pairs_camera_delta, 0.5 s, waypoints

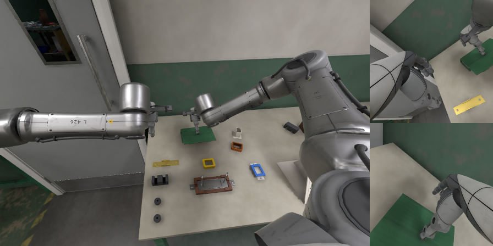R 50 14 846, 1 79 62, -18 -61 77, 69, tips 9 -9 133, 16 106 136, 6 47 80, -11 43 72. L -128 14 616, 0 74 68, 13 67 -73, 67, tips 12 -9 134, 25 -92 135, 7 -92 135, -11 -93 131. Base. Camera 645, 0 -74 -67

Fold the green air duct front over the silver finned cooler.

R: position x=+1 y=-10 z=-3 rotation rx=-1.7 ry=+0.7 rz=+0.0 grip=-24 thumb thumb_x=+3 thumb_y=+24 thumb_z=+2 index index_x=+0 index_y=-1 index_z=+0 ring ring_x=+1 ring_y=+0 ring_z=+0 | L: position x=+0 y=-1 z=+3 rotation rx=-0.1 ry=+0.0 rz=+0.0 grip=-1 thumb thumb_x=+0 thumb_y=+0 thumb_z=+0 index index_x=+0 index_y=+0 index_z=+0 middle middle_x=+0 middle_y=-1 middle_z=+0 ring ring_x=+0 ring_y=+1 ring_z=+0 | base forward=+0 left=+0 turn_left=+0.0
